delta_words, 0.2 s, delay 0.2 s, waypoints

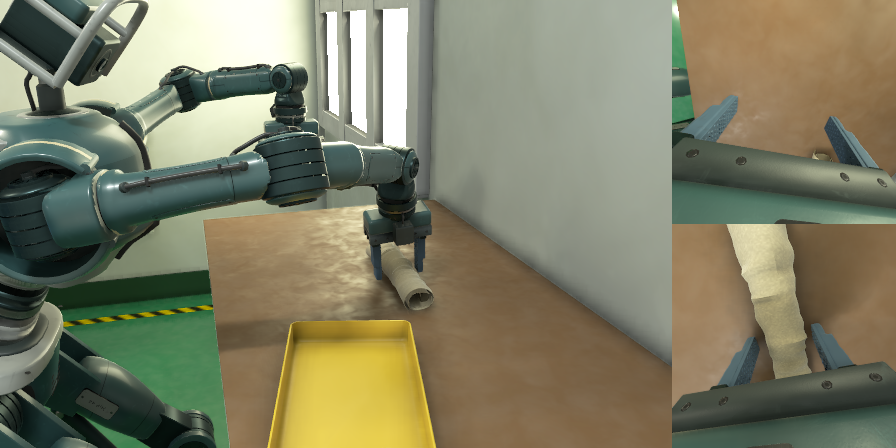R 104 439 1075, 5 97 22, 98 -10 20, 66. L -100 329 1334, 0 100 0, 98 0 20, 110. Base. Camera 1266, -1 31 95, 100 2 0

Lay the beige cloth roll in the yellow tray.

R right 2 down 6 away 1 tipaway 0 L right 0 B500500500
